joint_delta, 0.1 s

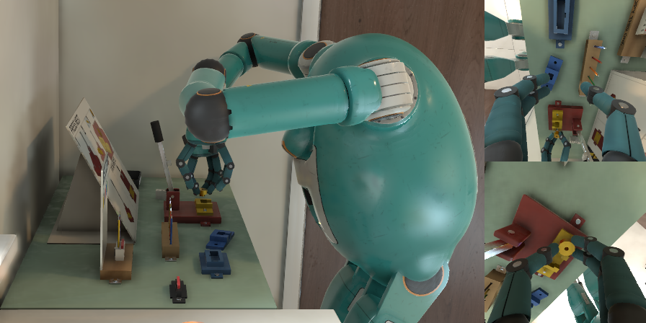R joints 71 87 -74 132 77 -70 -152, 339 -290 60, 0 0 -100, -80 -60 0, 17, tips 0 -17 145, 12 17 146, -12 17 147. L joints 92 33 -66 115 -96 97 100, 355 -8 150, 0 -1 -100, 100 1 0, 47, tips 0 33 145, 12 -32 147, -12 -32 147. Torso joints 449. Base. Camera 482 1584 566, -13 -97 -22, -99 12 5

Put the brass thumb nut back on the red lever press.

R495497498499493503503485t500506498i500496499m500494498 L500500500500500500500501t500499500i500500500m500500500
